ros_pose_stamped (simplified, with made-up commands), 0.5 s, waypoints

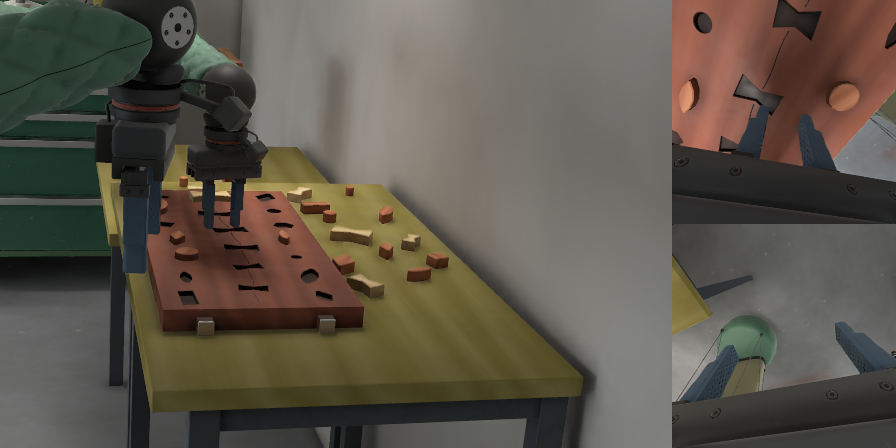R 493 -465 234, 0 0 -100, 0 -100 0, 110. L 542 240 48, 0 0 -100, -91 -41 0, 34. Base. Camera 605 -1499 568, 7 96 -28, 100 -5 8
right_pose: {position: {x: 0.4930, y: -0.4651, z: 0.2343}, orientation: {x: -1.000, y: 0.000, z: -0.001, w: 0.001}}
right_gripper: {position: 0.1100}
left_pose: {position: {x: 0.5422, y: 0.2396, z: 0.0481}, orientation: {x: -0.841, y: 0.541, z: -0.001, w: 0.000}}
left_gripper: {position: 0.0341}
base: {forward: 0.0000, left: 0.0000, turn_left: 0.000}

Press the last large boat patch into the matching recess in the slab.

right_pose: {position: {x: 0.4934, y: -0.4648, z: 0.2334}, orientation: {x: -1.000, y: 0.000, z: -0.001, w: 0.000}}
left_pose: {position: {x: 0.6738, y: 0.3863, z: 0.0489}, orientation: {x: -0.757, y: 0.654, z: 0.001, w: 0.000}}
left_gripper: {position: 0.0473}
base: {forward: 0.0001, left: 0.0000, turn_left: 0.000}
